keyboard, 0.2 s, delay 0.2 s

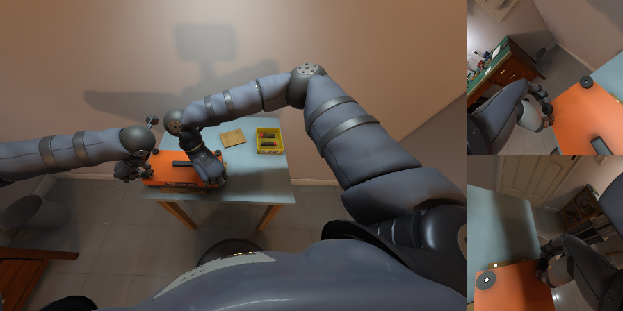R -64 478 248, -6 100 6, 74 8 -67, 27, tips 15 26 124, 24 68 125, 6 67 125, -10 40 66, -22 39 59. L -308 478 257, 8 100 -1, 99 -8 -8, 26, tips 15 -26 125, 24 -67 125, 6 -67 125, -10 -40 66, -21 -39 59. Base. Head -14 55. Camera 565, 0 82 57, 100 0 0

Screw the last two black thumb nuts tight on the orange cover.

R> x7 thumb 0 -3 0 index 0 -2 0 middle 0 3 -1 L> x21 thumb 0 4 0 index 0 3 0 middle 0 -2 0
